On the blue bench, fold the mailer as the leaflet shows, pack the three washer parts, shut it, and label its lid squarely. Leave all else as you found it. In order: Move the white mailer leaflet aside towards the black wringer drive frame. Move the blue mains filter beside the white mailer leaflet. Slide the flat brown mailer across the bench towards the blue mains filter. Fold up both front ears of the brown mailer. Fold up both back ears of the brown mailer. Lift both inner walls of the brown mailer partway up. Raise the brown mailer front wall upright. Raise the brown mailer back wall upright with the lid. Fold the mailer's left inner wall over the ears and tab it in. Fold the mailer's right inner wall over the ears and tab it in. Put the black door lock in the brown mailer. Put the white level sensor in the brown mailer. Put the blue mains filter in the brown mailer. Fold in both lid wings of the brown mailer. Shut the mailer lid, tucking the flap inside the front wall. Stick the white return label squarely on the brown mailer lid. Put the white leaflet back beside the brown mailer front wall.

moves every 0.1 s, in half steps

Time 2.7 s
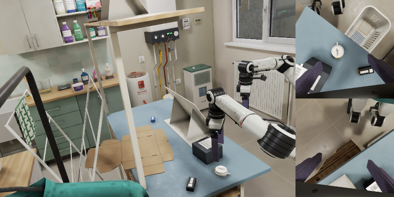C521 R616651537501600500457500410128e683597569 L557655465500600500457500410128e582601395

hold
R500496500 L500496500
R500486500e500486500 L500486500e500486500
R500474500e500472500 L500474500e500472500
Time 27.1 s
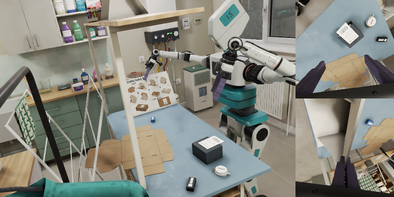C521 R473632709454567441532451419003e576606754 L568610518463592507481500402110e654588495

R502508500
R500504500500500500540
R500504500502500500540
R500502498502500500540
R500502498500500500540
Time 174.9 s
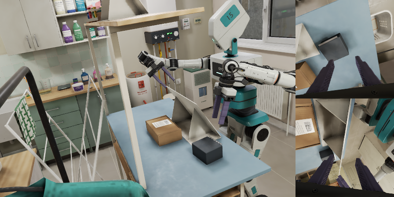C521 R520614604557567452582451529060e533600682 L566634497474597496515500401060e652597493

hold
hold
hold
hold
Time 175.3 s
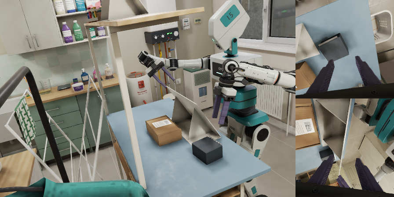C521 R520614604557567452582451529060e533600682 L566634497474597496515500401060e652597493

done
